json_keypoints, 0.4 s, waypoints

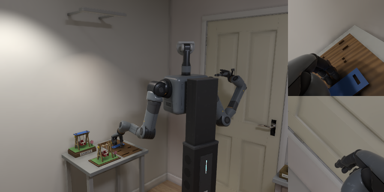R 243 -532 601, 94 35 3, 34 -92 20, 96, tips 17 -13 122, 29 106 123, 6 107 125, -18 107 121. L 542 292 19, 0 0 -100, -96 -28 0, 59, tips 17 -9 124, 27 -84 125, 6 -84 125, -13 -40 67. Base. Camera -1169 1048 776, 85 -50 -18, -51 -86 0
{"right": {"points": [130.8, -574.4, 597.0, 223.4, -478.8, 589.1, 262.7, -585.4, 612.9], "thumb": [16.8, -12.7, 121.9], "index": [29.1, 105.9, 123.5], "middle": [5.6, 107.0, 124.6], "ring": [-18.0, 106.8, 121.1]}, "left": {"points": [542.1, 292.3, 138.9, 504.2, 281.3, 18.9, 579.7, 303.0, 18.8], "thumb": [16.8, -9.2, 123.7], "index": [27.0, -84.5, 124.8], "middle": [5.6, -84.1, 124.8], "ring": [-13.1, -40.3, 67.0]}, "base": [0.0, 0.0, 0.000]}

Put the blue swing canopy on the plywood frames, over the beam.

{"right": {"points": [130.6, -574.6, 597.0, 223.2, -479.1, 589.1, 262.5, -585.6, 612.8]}, "left": {"points": [542.3, 292.6, 138.4, 508.6, 282.7, 18.4, 576.3, 302.2, 18.5], "thumb": [16.8, -14.2, 123.7], "index": [27.0, -79.5, 124.8], "middle": [5.6, -79.1, 124.8], "ring": [-13.1, -39.9, 66.8]}}
